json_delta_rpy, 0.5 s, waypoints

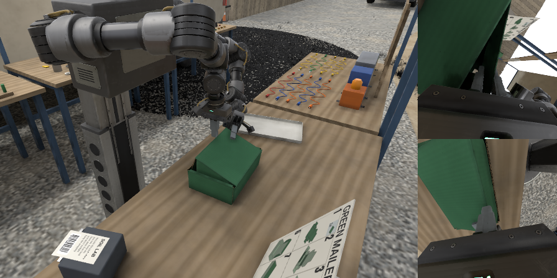R 381 56 960, 0 6 -100, -100 -3 0, 0. L 421 120 913, 35 -93 -11, 33 1 95, 16. Base. Camera 784 -698 1483, -41 73 -54, 86 50 2

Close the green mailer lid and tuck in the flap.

{"right": {"position": {"x": 29.3, "y": -18.4, "z": -22.0}, "rotation": {"roll": -2.2, "pitch": -0.1, "yaw": 0.0}}, "left": {"position": {"x": 0.8, "y": 17.6, "z": 2.6}, "rotation": {"roll": -0.1, "pitch": 0.0, "yaw": 0.0}, "grip": 0.26}, "base": {"forward": -0.1, "left": 0.0, "turn_left": 0.0}}
